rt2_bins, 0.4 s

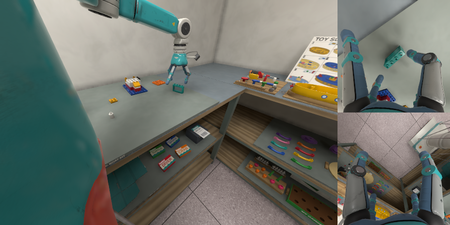R 456 -360 299, 0 0 -100, 1 100 0, 126, tips 0 -73 123, 72 0 123, 0 72 123, -72 0 123. L 532 495 81, 0 1 -100, 26 -97 0, 74, tips 0 44 123, 93 0 112, 0 -43 123, -95 0 110. Base. Head 52 34. Camera 132 69 274, 51 65 -57, 78 -62 0

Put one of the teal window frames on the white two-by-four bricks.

0 128 128 128 128 128 128 0 128 128 128 128 128 128 128 128 128 128 128 128 129 127 122 128 128 128 104 128 128 128 128 128 128 128 128 128 128 128 128 128 128 128 128 128
